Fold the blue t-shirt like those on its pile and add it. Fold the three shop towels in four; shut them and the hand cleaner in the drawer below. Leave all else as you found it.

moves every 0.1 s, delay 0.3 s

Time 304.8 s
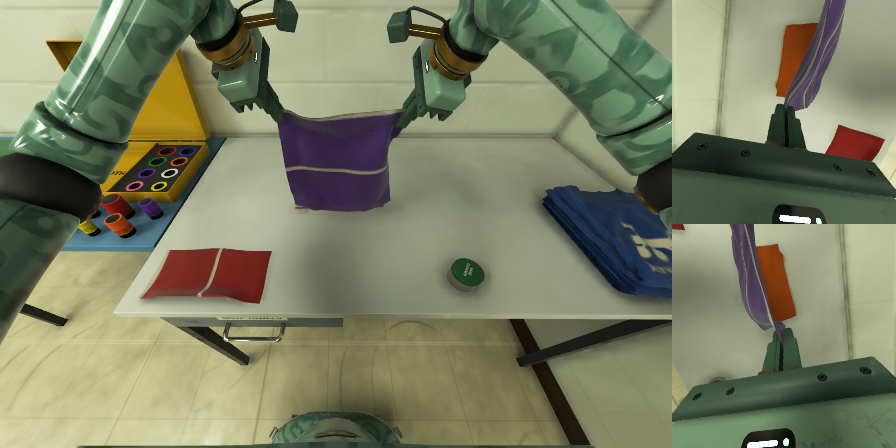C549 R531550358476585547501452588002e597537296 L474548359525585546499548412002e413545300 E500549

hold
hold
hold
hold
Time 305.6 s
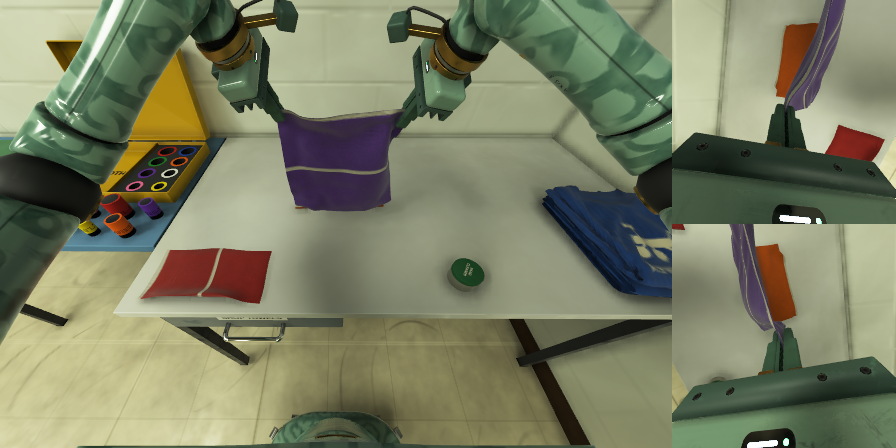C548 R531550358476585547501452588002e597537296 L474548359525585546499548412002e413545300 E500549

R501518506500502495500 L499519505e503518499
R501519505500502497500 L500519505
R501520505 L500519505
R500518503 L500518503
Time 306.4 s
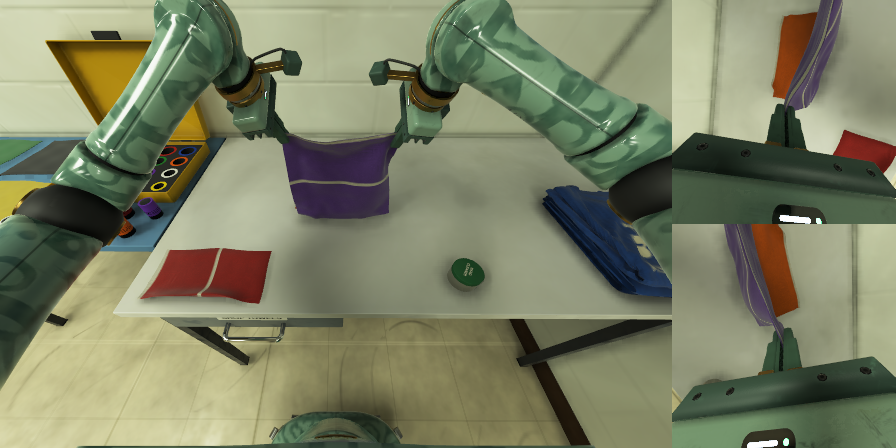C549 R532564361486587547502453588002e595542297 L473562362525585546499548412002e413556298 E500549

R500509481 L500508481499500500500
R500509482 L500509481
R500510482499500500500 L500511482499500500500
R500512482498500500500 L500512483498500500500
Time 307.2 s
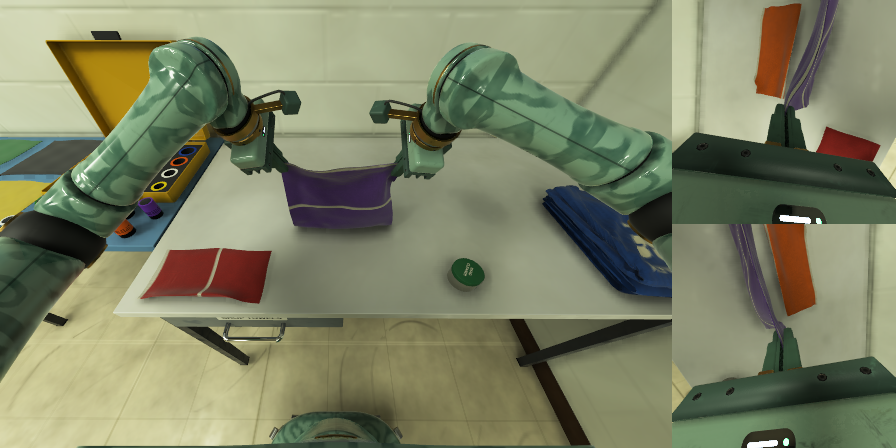C549 R532573347486588546501454589002e602546292 L473571348525586545499546411002e405562294 E500549

R500512484498500500500 L500513484498500500500
R500513484497500500500 L500513484497500500500
R500514484496500500500 L500514483496500500500
R499514484496500500500 L500514484496500500500
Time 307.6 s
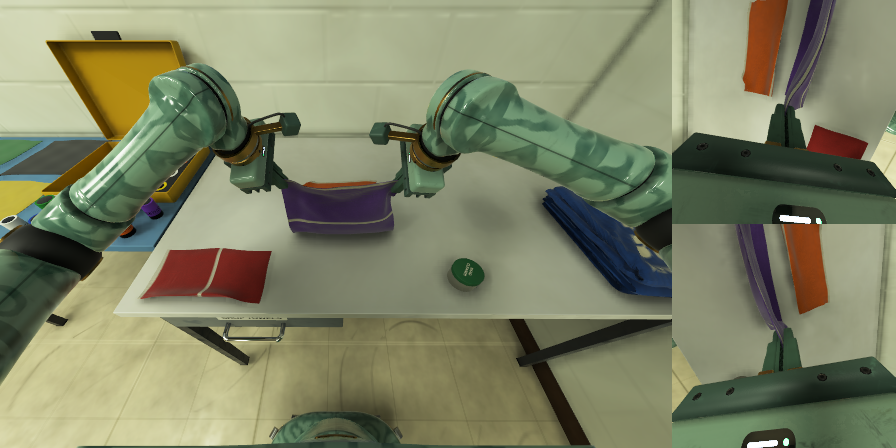C549 R531579340486589544501456590002e604548291 L473577341526587542499544410002e403566291 E500549

R500514484496500500500 L499515485496500500500
R500515484496500500500 L500515485496500500500
R500515485496500500500 L500514485496500500500
R500515486496500500500 L500514485496500501500
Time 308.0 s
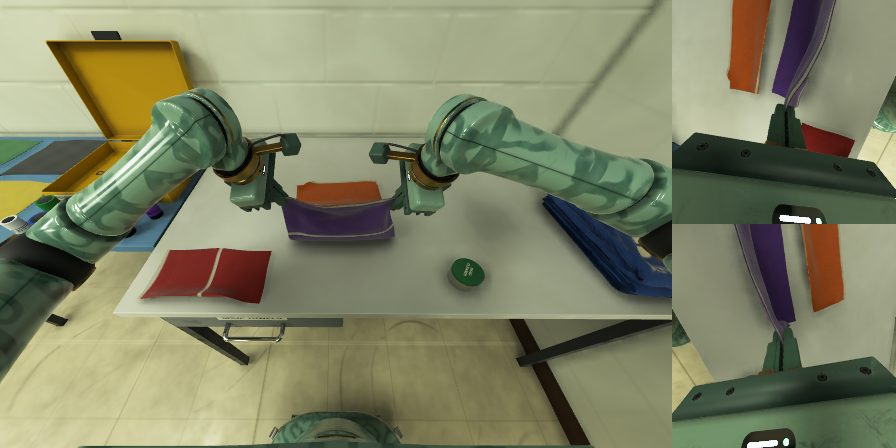C549 R531585334486591539501461592002e606550289 L473583335526589538499539408002e400568288 E500549

R500514488494500500500 L499515487495500501500
R500514490493500500500 L500514491493500500500
R500513493492500500500 L500514494492500500500e502506498
R500514496492500500500 L500514496492500500500e504507499
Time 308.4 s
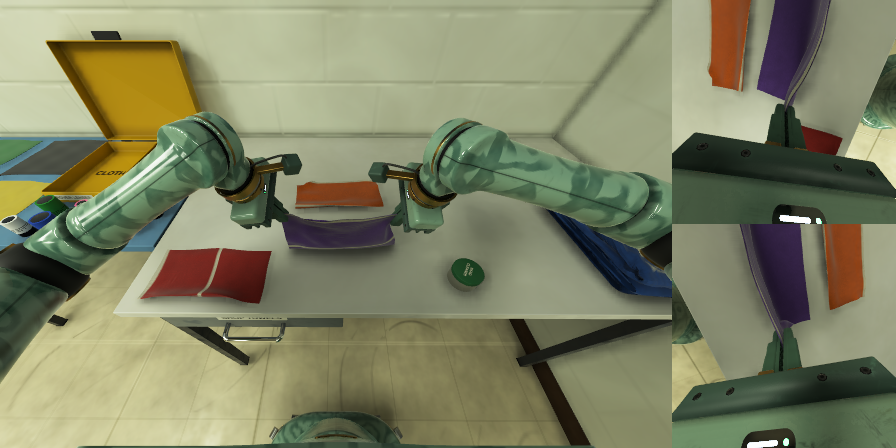C548 R531591328485593533502467594002e607553288 L473589329525591532499533406002e398570286 E500549

R500514502492500500500 L500513502492500500500
R500514507492500500500 L500513508492500500500
R500513511492500500500 L500513511492500500500
R500512511493500500500 L500513510493500500500
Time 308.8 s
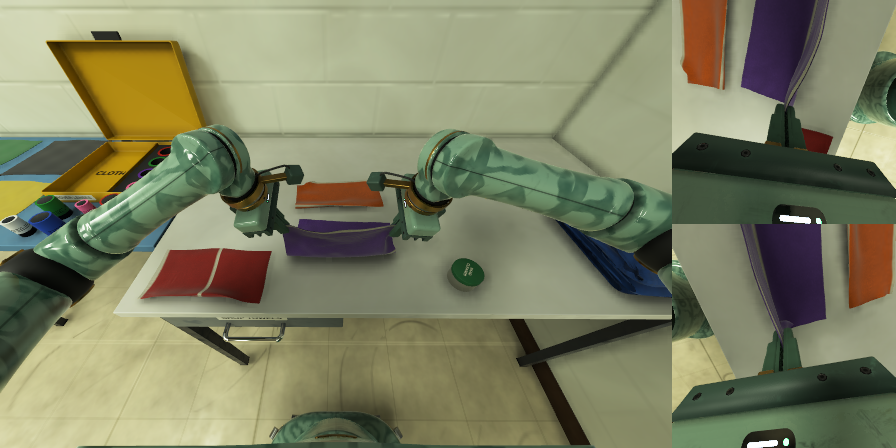C548 R531597327486596522501478598002e606555289 L473595328525594521499522403002e400572286 E500549

R500509509494500500500 L500510508494500500500
R500507506496500500500 L500507506496500500500
hold
R500501500
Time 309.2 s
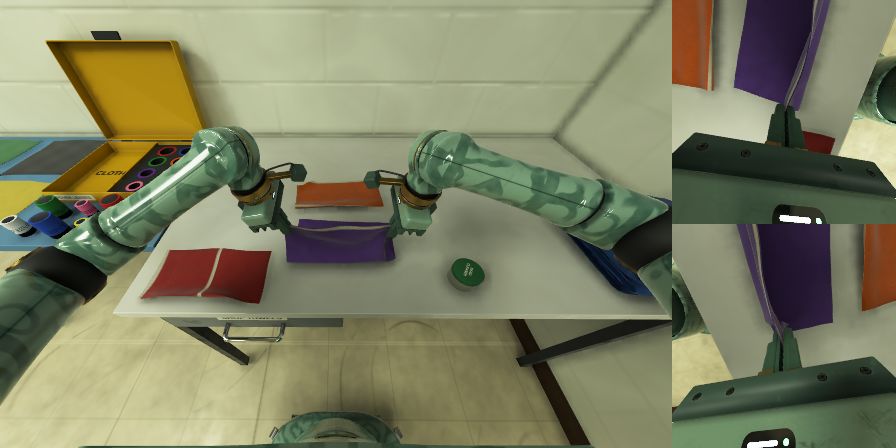C549 R531602331486598511501489599002e602557290 L473601332525596511499512401002e403573287 E500549

hold
hold
hold
hold
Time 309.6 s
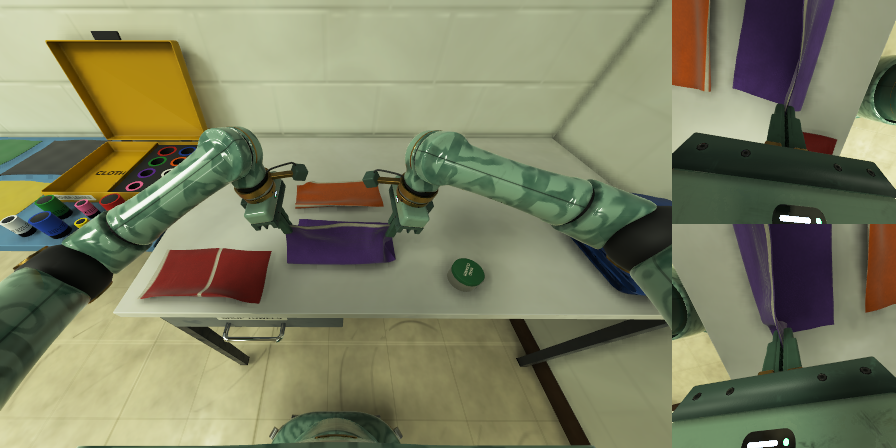C549 R531603332486598510501490599002e601557291 L473602333525596510499510401002e404573288 E500549

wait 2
R500501502498500500500 L500502503498500500500
R500503505497500500500 L501504507497500500500
R501506508495500501500 L502506512496500500500
R501508510494500501500 L502507515496499500500
R501508511493500500500 L501508517496499500500
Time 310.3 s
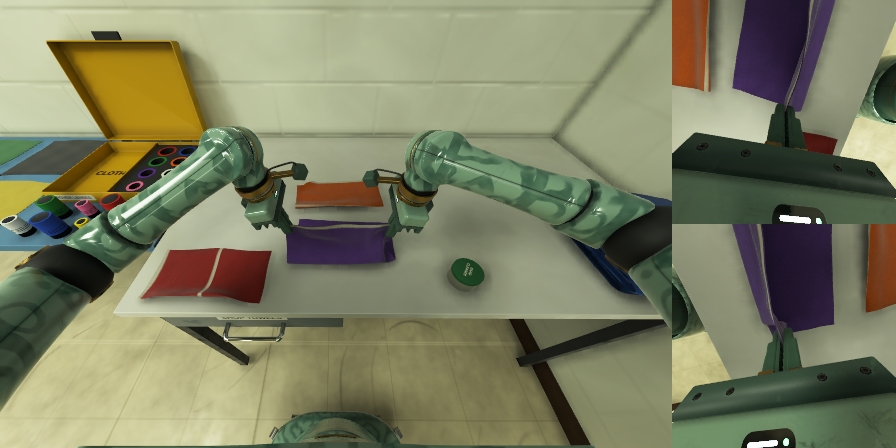C548 R531604333486599508501492600002e600558291 L473602335525597507499508400002e405573289 E500549

R501508511494500500500 L501509517496500500500
R500509511494500500500 L501509517496500500500
R501510511494501500500 L501510516496500500500
R501510512494500500500 L501511515495500500500
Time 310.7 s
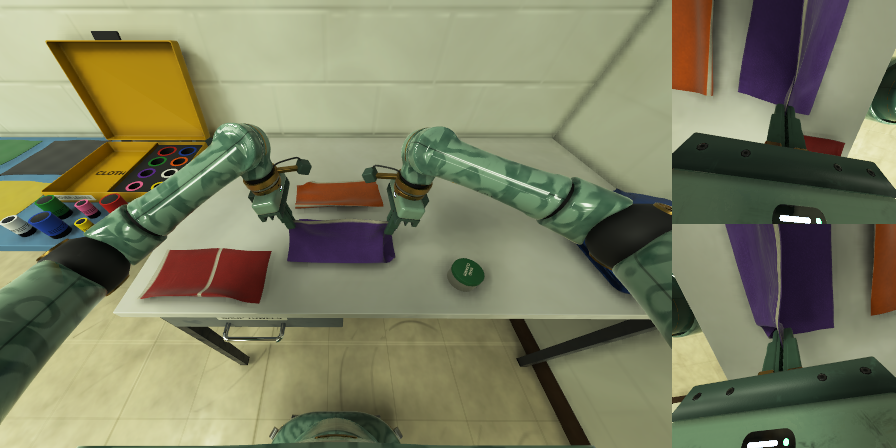C549 R532608338485599499501502600002e596559293 L474606341525597501499501400002e411573291 E500549

R501510512494500500500 L501512514495500500500
R501510512494500500500 L501512515496499500500
R501510512495500500500 L501512515496499500500
R501511512494500500500 L501513514496500500500
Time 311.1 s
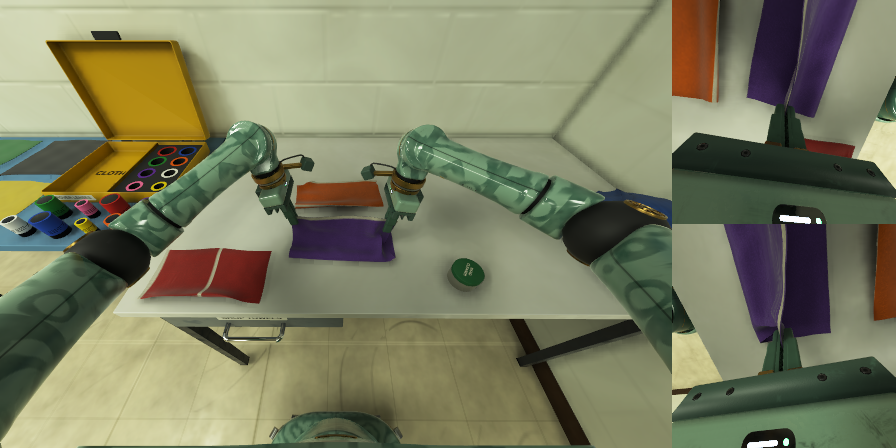C549 R532612343485598489501511599002e590560296 L474611348525597493498494400002e418572295 E500549

R501512512494500500500 L502513513496500500500
R500512512493501500500 L501514513495500500500
R500512512493501500500 L501513512494500500500
R501510510494500499500 L500511510496500500500
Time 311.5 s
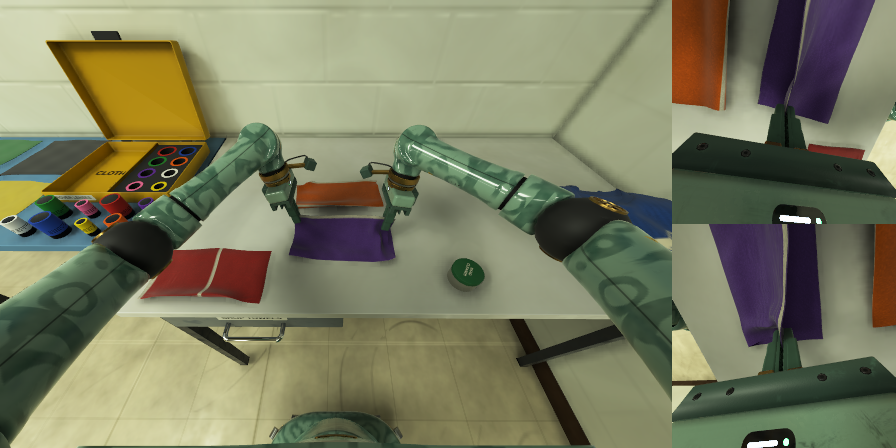C549 R533617348484597480501520598002e581561299 L475617354525596487499487401002e426570297 E500549

R501507506496500499500 L500508507498499501500
R500503502498500499500 L500504503499499501500
hold
R500501500 L500500500500500500500
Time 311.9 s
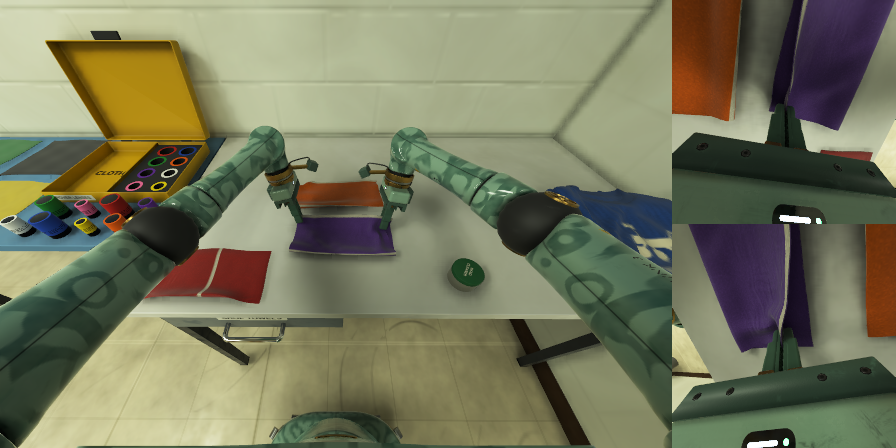C549 R533621352484594471502529596002e569561301 L475622358525595481499480402002e437566300 E500549

hold
hold
R500500502501500500510 L500499501501500500510
R500500504502500500520 L500499503502500500521
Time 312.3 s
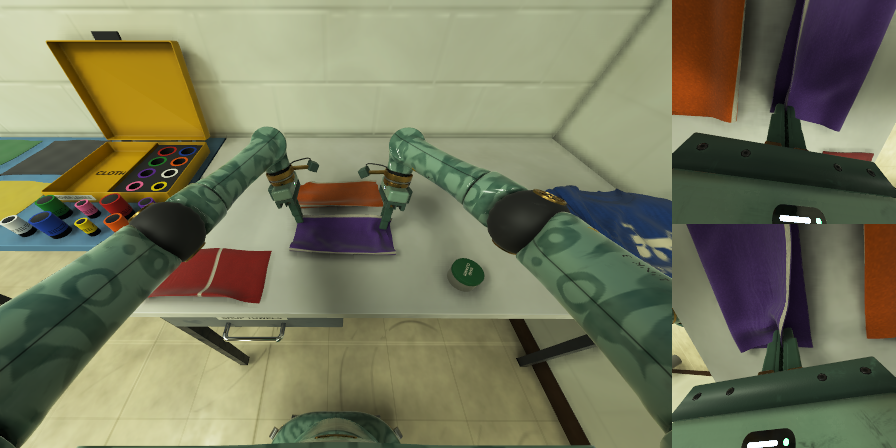C548 R533622352485594470502530595002e567560302 L475622359525595480499480402002e438565301 E500549

R500499506504500500500 L500498505503500500500
R500497506505499500508 L500497507504501500507
R501497505504499500500 L500497506
R500497504503500501500 L500498504502500500500
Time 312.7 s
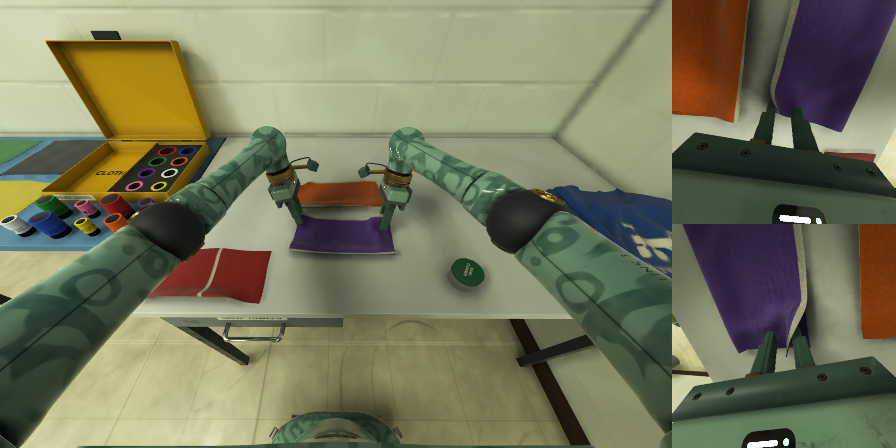C549 R533622354485595473502528596022e567560302 L475622360525595482499482402023e438565301 E500549

R500498503 L500498502502500500500
hold
hold
hold
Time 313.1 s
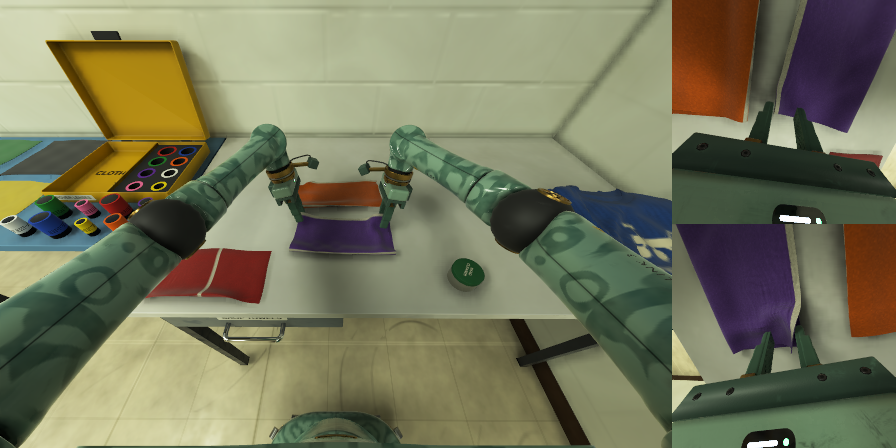C549 R533621356484596477501523597030e569560302 L475621362525596486498486401030e438564301 E500549

R500497503503500499500 L500497503503500500500
R500494507507500499500 L500494507507500500500
R500490512511500500500 L500491511511500500500
R500487515513501500503 L500488512514499500500
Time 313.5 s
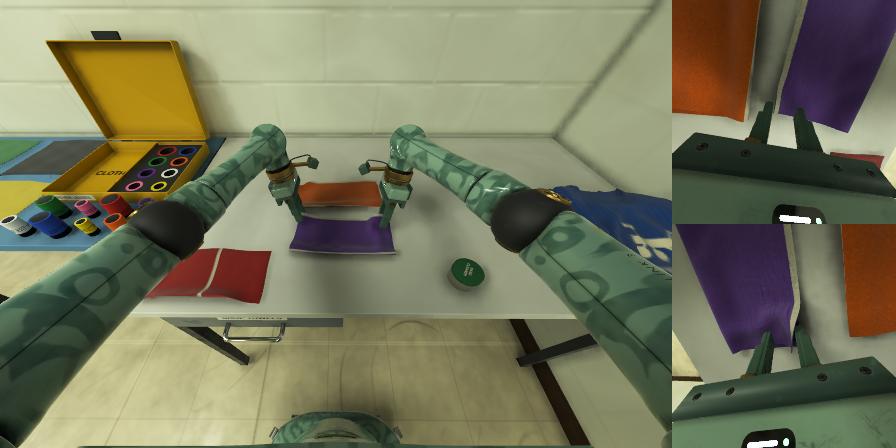C549 R533621356485596478501522598030e569560302 L475621362525596487498487401030e437565301 E500549

R500484512510505499500 L497483508513500500500
R500482506506511498504 L493479503511500500500
R500482501503514497500 L491478499509500499500
R500483499501515497504 L492478497508500499500
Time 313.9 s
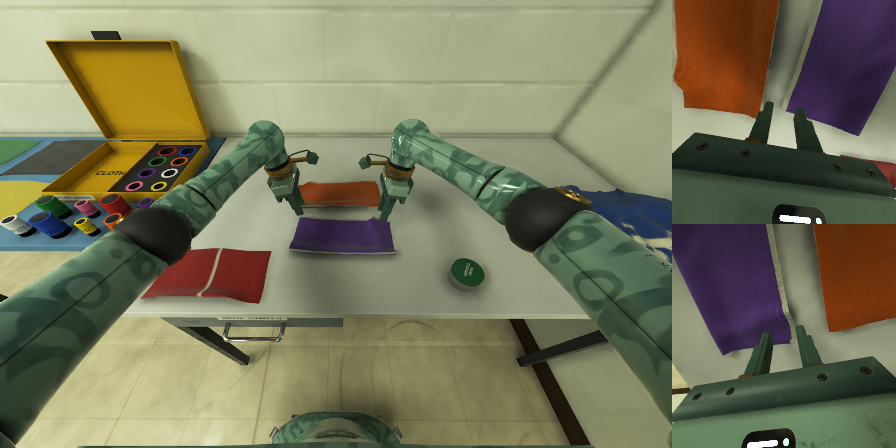C549 R533616362486599494504507600033e575558301 L475616367524597504499505400030e429568299 E500549

R500483499500516497500 L491480496508500500500
R500486499500516497500 L492483494507500500500
R500491498500516498500 L492489490506500499500
R500496498499516499503 L493494487505501499503
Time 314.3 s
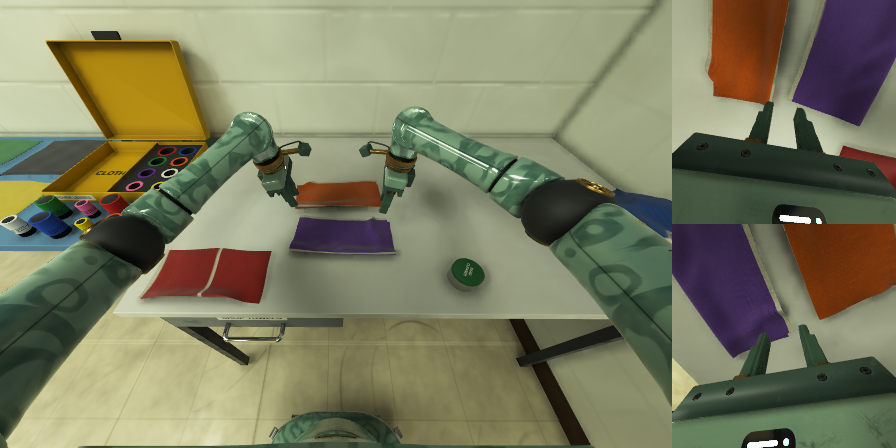C549 R533609362489599499526504597041e578555301 L471607366525595517499518402030e419569297 E500549

R500498498499516499500 L493498486504501499500
R500498498499516499500 L493498487504500499500
R501498497499516499500 L492498486505500500500
R500497497499516499503 L493497486505501500500
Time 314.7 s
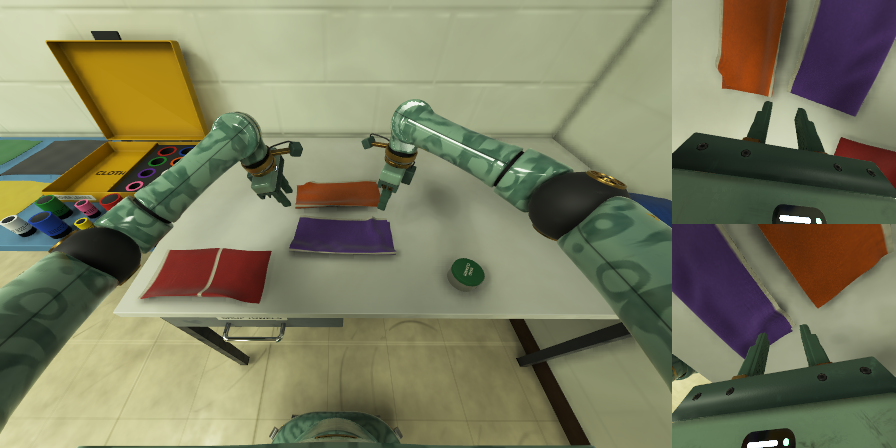C549 R533606362491600501547503588044e578552302 L468604362526593525499526403033e411572292 E500549

R500498497499516499500 L493498485505501499500
R500498498499516499500 L493497486505500499503
R500498498500516499500 L493498486505500499500
R500497498500516499503 L493497486504501499500
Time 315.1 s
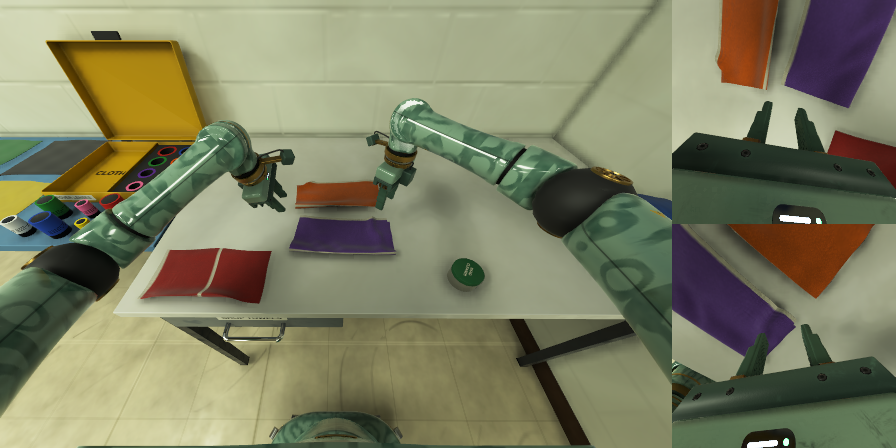C549 R533606361493600501567504575047e579551302 L465603356527591531499533406033e403574287 E500549

R500498497499516499500 L493497485505501500500e487507486
R500498497499516499500 L493497485505500500500
R500498497499516499500 L493498486505500499500
R500498498499516499504 L492498486504500499500
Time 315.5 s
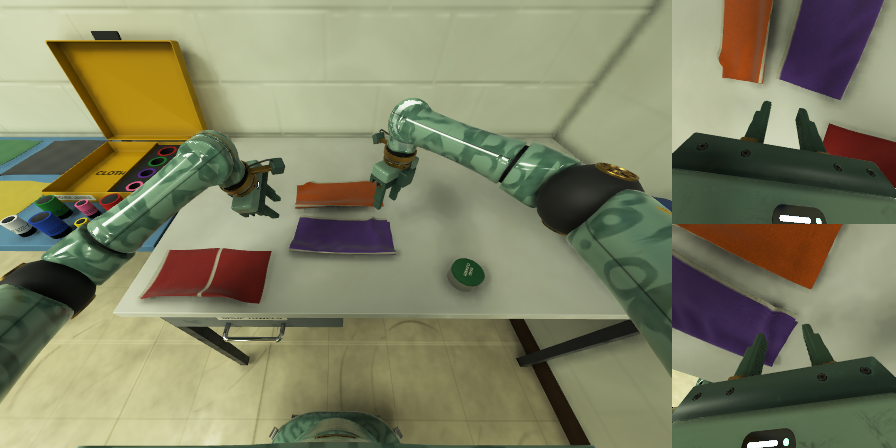C549 R533605360495600502582503557050e580550302 L462602350528588538499540408036e397576281 E500549

R500497498499516499500 L493497486505501499500
R500497497499516499500 L493497486505501500503
R500498497500516499500 L493497486505500500500
R500498497500516499503 L493497486505500499500
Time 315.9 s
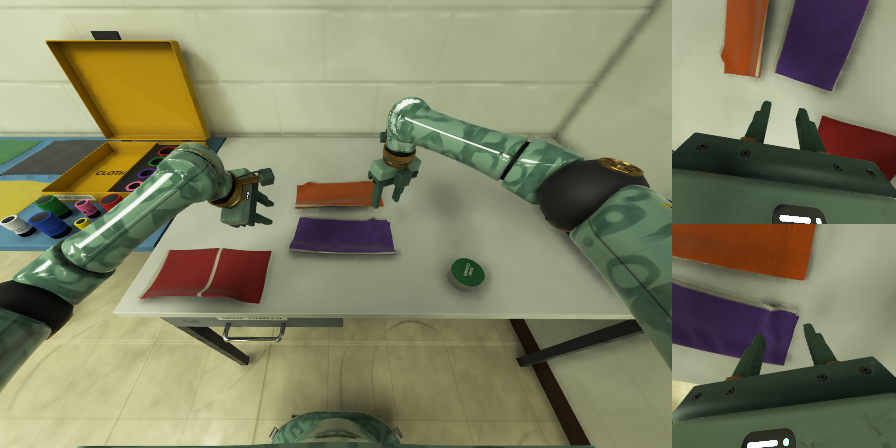C549 R533604359497600501593503536054e580548302 L459601344529585544499546411036e391578275 E500549

R500498498499516499500 L493497486505500499500
R500498498499516499500 L493497486505501500500
R500498498499513499500 L495498488504501500500
R500498498500509499500 L496498492
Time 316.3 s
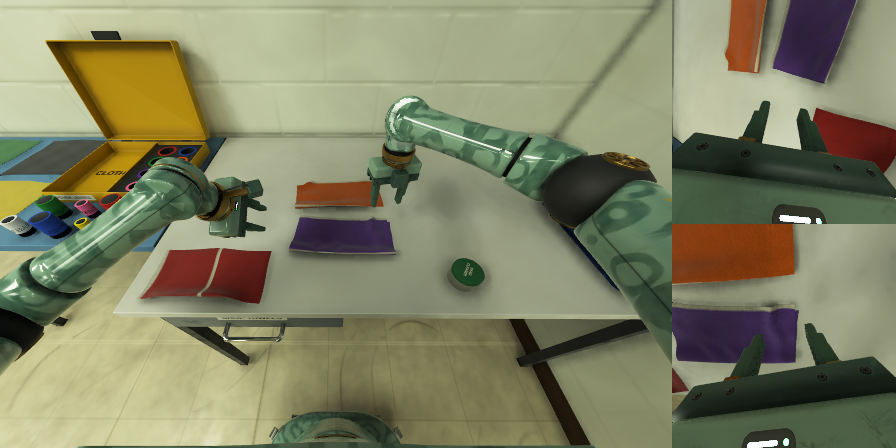C548 R533604358499600501599501513057e580546302 L456600339530581550499553415039e385578268 E500549

R500499498500505499500 L498499496501500499500
L499500498
hold
hold
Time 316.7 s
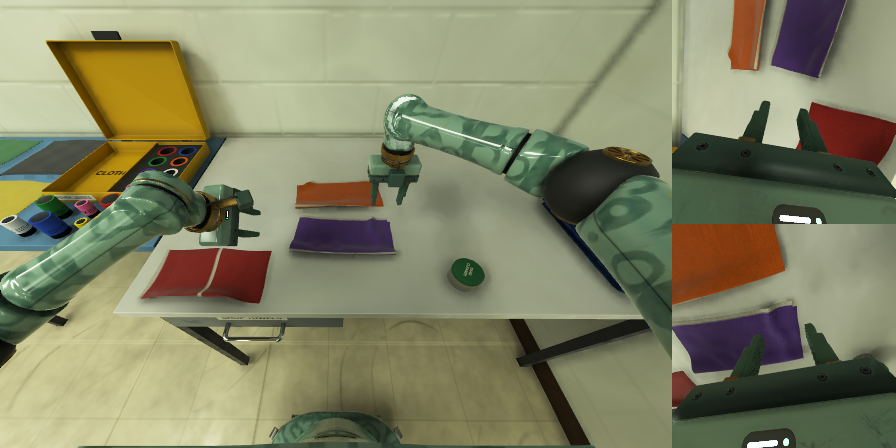C548 R533603358500600500600500499057e579545302 L454599335530579553499556417039e382578264 E500549

hold
B502502500
B505505500
B509509500
B512512499
